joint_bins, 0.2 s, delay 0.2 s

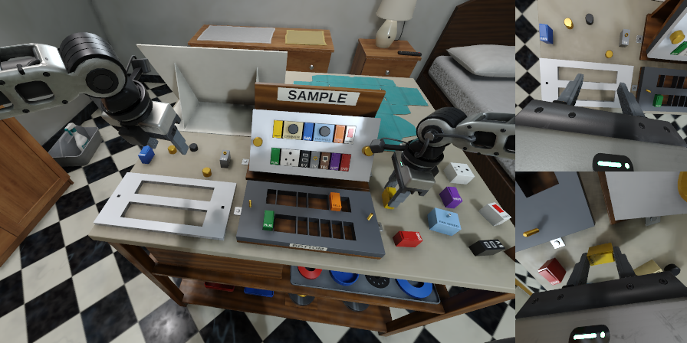R joints 80 71 -105 96 -97 67 -43, 407 -394 37, 0 -1 -100, 94 -34 0, 43. L joints 91 40 -94 102 77 -72 41, 507 127 179, 31 -14 -94, -39 -92 0, 62. Torso joints 435. Base. Head -8 48. Camera 118 -11 506, 66 -9 -75, -14 -99 0

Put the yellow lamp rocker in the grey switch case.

140 126 128 156 126 141 154 76 127 128 128 128 127 129 128 145 129 128 128 128 128 128
